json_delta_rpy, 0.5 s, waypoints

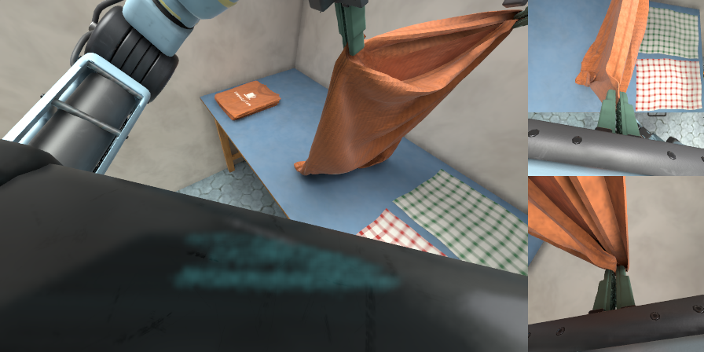R 687 -394 1325, 85 -19 -48, 52 37 77, 4. L 437 -36 1329, 27 -44 -86, -81 -59 5, 4. Base. Head 14 54. Camera 78 18 1433, 56 14 -81, 25 -97 0

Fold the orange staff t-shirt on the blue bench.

{"right": {"position": {"x": 1.0, "y": -0.9, "z": 76.9}, "rotation": {"roll": 4.9, "pitch": -8.9, "yaw": -4.1}, "grip": 0.06}, "left": {"position": {"x": 1.2, "y": 0.3, "z": 76.7}, "rotation": {"roll": -3.8, "pitch": -1.6, "yaw": -0.4}, "grip": 0.06}, "head": {"pan": 0.0, "tilt": -0.1}}
